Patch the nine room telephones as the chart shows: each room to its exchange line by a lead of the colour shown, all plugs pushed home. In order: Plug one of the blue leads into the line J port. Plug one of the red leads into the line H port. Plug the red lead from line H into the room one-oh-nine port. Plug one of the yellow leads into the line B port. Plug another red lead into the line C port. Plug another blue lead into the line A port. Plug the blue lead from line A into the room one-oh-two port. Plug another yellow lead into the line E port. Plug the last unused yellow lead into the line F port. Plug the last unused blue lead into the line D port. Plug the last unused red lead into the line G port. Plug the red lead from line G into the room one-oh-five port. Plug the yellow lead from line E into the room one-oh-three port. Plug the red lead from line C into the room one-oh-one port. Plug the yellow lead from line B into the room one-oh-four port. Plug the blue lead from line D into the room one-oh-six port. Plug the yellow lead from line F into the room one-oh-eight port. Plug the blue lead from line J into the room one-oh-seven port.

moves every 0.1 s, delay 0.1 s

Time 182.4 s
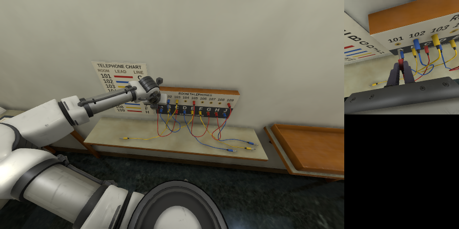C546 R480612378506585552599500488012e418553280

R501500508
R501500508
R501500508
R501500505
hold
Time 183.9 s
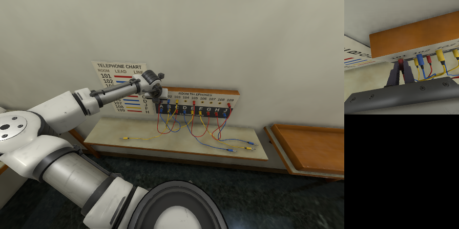C546 R481612388506586551599500488012e421554288

hold
R501500506
R501500507
hold
hold
R501500503
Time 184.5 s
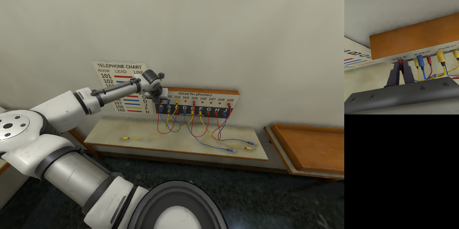C546 R481612389506586550599500488012e421554289

R500500500501500500514
hold
hold
R501500500
R500500499
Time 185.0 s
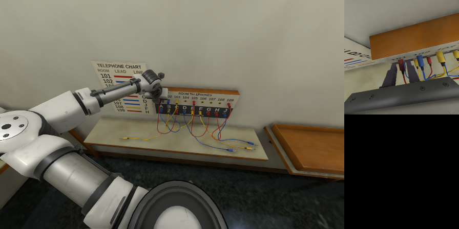C546 R481612388506586551599500488026e421554288

hold
hold
hold
R500486493
R497474485500499500503
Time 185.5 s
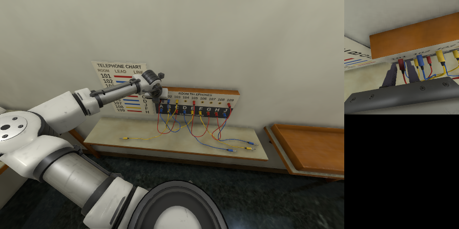C546 R481611388506586551599500488026e421554288

R487479483500492500500e495493482
R477494485499485500500e492504485
R472507488499481499500e491514489
R471514490500480499500
R472518491500480500500
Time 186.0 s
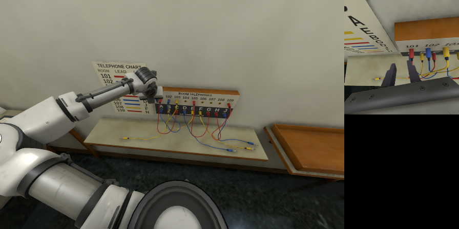C546 R471607380496586551599499510029e418554280

R473520491499481501500
R474521491499481500500
R475522491500480500500e499502498
R476523491500480500500e499502499
R477524491500481500500e499505501
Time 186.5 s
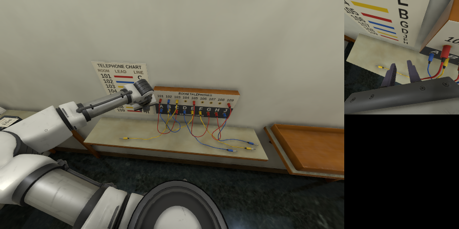C546 R456619375476586545587499548029e416557277

R478525491500481500500e499507503
R478525491500481500500
R478525491500480500500
R478525491499480500500
R479525491499481500500e500511507
